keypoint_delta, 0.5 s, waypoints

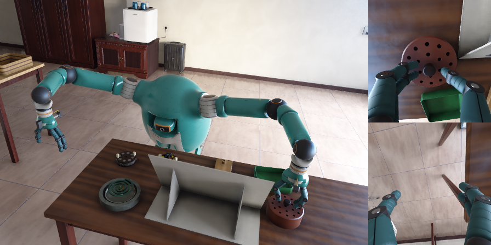R -555 695 1025, -2 100 1, 94 2 -35, 117, tips 0 -68 145, 12 66 147, -12 66 147. L 437 732 774, -1 100 0, -93 -1 38, 45, tips 0 32 145, 12 -30 147, -12 -30 147. Base. Camera 1633, 3 47 88, 100 -6 0

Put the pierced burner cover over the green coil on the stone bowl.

R500500500504500498496500502t500500500i500500500m500500500 L500503500528500489472500511t500480497i500518498m500518498 B500500500
